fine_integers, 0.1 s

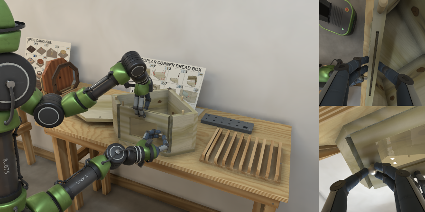R 611 -222 98, 96 27 -1, -26 93 25, 11, tips 0 -16 144, 12 13 146, -12 13 146. L 620 -118 165, 0 0 -100, 96 28 0, 14, tips 0 17 146, 12 -13 147, -12 -13 146. Base. Camera -91 -815 654, 69 59 -42, 66 -75 2
61069,-22175,9779,-168,15971,4144,1120,0,-1552,14409,1152,1301,14588,-1151,1255,14617,62024,-11771,16503,-18846,-25135,1,1355,0,1746,14555,1151,-1309,14663,-1152,-1329,14589,0,0,0

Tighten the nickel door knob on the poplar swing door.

61053,-21986,9668,4283,16058,8291,0,0,-187,13822,1152,10,14089,-1152,-128,14030,62028,-11699,16525,-18830,-25138,0,0,0,214,14011,1151,66,14129,-1152,57,13989,2,-3,-1
